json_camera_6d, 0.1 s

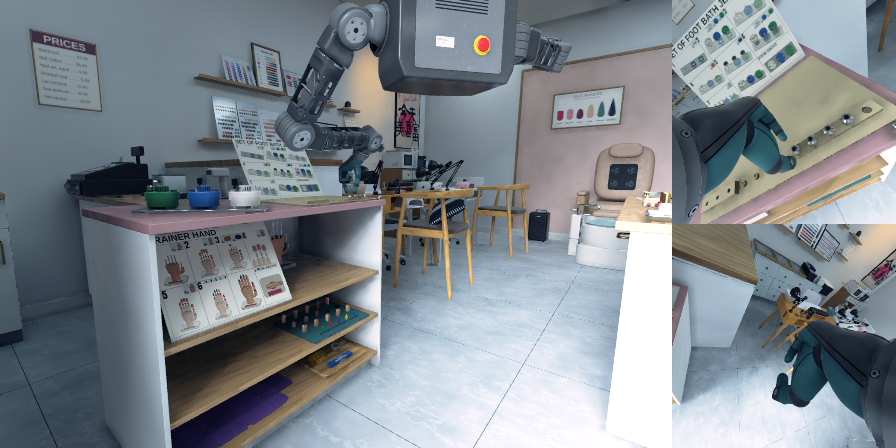R 476 -576 1546, 0 99 15, -24 -15 96, 11, tips 17 29 107, 17 65 108, 7 44 74, -10 40 66. L 59 -146 1411, 0 99 14, 76 9 -65, 17, tips 15 -25 124, 15 -69 126, 6 -44 74, -10 -40 66. Base. Camera 916, 0 -99 -15
{"right": {"position": [0.476, -0.576, 1.546], "rotation": [-0.970, 0.037, -0.239, -0.241, -0.147, 0.959], "gripper": 0.011, "thumb": [0.017, 0.029, 0.107], "index": [0.017, 0.065, 0.108], "middle": [0.007, 0.044, 0.074], "ring": [-0.010, 0.040, 0.066]}, "left": {"position": [0.059, -0.146, 1.411], "rotation": [0.654, -0.101, 0.750, 0.756, 0.092, -0.648], "gripper": 0.017, "thumb": [0.015, -0.025, 0.124], "index": [0.015, -0.069, 0.126], "middle": [0.006, -0.044, 0.074], "ring": [-0.010, -0.040, 0.066]}, "base": [0.000, 0.000, 0.000]}

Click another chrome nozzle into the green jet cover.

{"right": {"position": [0.476, -0.576, 1.546], "rotation": [-0.970, 0.036, -0.239, -0.242, -0.148, 0.959], "gripper": 0.011, "thumb": [0.017, 0.028, 0.107], "index": [0.018, 0.065, 0.108], "middle": [0.007, 0.044, 0.073], "ring": [-0.010, 0.040, 0.065]}, "left": {"position": [0.060, -0.142, 1.412], "rotation": [0.655, -0.104, 0.748, 0.756, 0.092, -0.649], "gripper": 0.016, "thumb": [0.015, -0.025, 0.124], "index": [0.015, -0.069, 0.126], "middle": [0.006, -0.044, 0.074], "ring": [-0.010, -0.040, 0.066]}, "base": [0.000, 0.000, 0.000]}
